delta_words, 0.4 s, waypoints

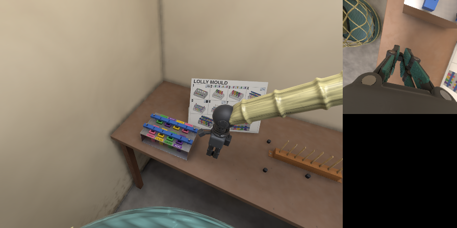R 190 649 407, 0 100 0, 44 0 90, 13. Base. Camera 779, 0 71 71, 100 0 0

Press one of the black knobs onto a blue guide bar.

R left 75 up 40 away 55 ccw 1 close 6 B500500500
